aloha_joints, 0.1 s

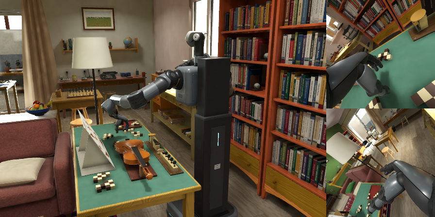R joints 28 42 10 129 83 -83 87, 519 -130 461, -11 94 -32, 95 0 -30, 96, tips 17 -13 122, 29 106 124, 6 107 125, -18 107 121. L joints -43 65 27 114 106 -68 -86, 318 467 71, 13 5 -99, -29 96 1, 60, tips 17 -9 123, 27 -85 125, 6 -85 125, -13 -40 67. Torso joints 626. Camera -1362 961 661, 87 -43 -25, -45 -89 -2
[-0.752, 1.130, 0.465, 1.991, 1.846, -1.184, -1.505, 0.62, 0.017, -0.009, 0.123, 0.027, -0.085, 0.125, 0.006, -0.085, 0.125, -0.013, -0.040, 0.067, 0.494, 0.737, 0.169, 2.247, 1.454, -1.441, 1.525, 1.00, 0.017, -0.013, 0.122, 0.029, 0.106, 0.124, 0.006, 0.107, 0.125, -0.018, 0.107, 0.121, 0.626]

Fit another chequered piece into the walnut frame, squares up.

[-0.797, 1.119, 0.508, 1.865, 1.920, -1.307, -1.581, 0.62, 0.017, -0.009, 0.123, 0.027, -0.084, 0.125, 0.006, -0.085, 0.125, -0.013, -0.041, 0.067, 0.493, 0.737, 0.169, 2.248, 1.454, -1.441, 1.525, 1.00, 0.017, -0.013, 0.122, 0.029, 0.106, 0.124, 0.006, 0.107, 0.125, -0.018, 0.107, 0.121, 0.626]
